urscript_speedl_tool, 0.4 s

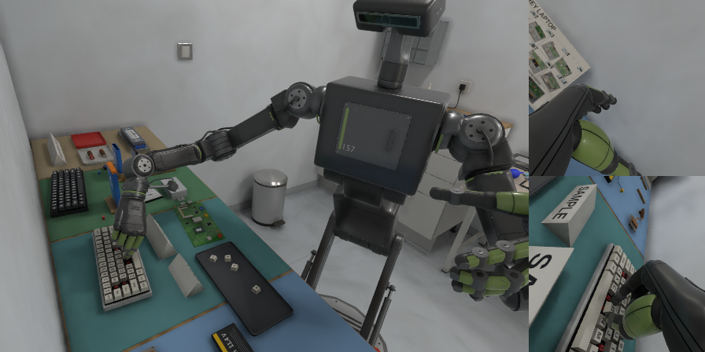R -313 587 647, -33 92 -19, 45 -2 -89, 2, tips 14 35 124, 16 60 125, 7 44 67, -10 41 60, -21 40 54. L 229 200 294, -96 17 22, 20 -14 97, 96, tips 15 12 123, 21 -106 124, 4 -106 125, -13 -107 122, -28 -104 102. Base. Camera 633, 4 46 89, 100 -8 0

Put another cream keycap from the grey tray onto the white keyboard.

speedl(in_tool([0.003, 0.002, -0.003, 0.00, 0.00, 0.00]), a=5) # right
rq_move(255) # right
set_thumb([0.000, 0.000, 0.000]) # right
set_index([0.000, 0.000, 0.000]) # right
set_middle([0.000, 0.000, 0.000]) # right
set_ring([0.000, 0.000, 0.000]) # right
set_little([0.000, 0.000, 0.000]) # right
speedl(in_tool([0.000, 0.000, 0.000, 0.00, 0.00, 0.00]), a=5) # left
rq_move(0) # left
set_thumb([0.000, 0.000, 0.000]) # left
set_index([0.000, 0.000, 0.000]) # left
set_middle([0.000, 0.000, 0.000]) # left
set_ring([0.000, 0.000, 0.000]) # left
set_little([0.000, 0.000, 0.000]) # left
set_base([0.000, 0.000, 0.000])
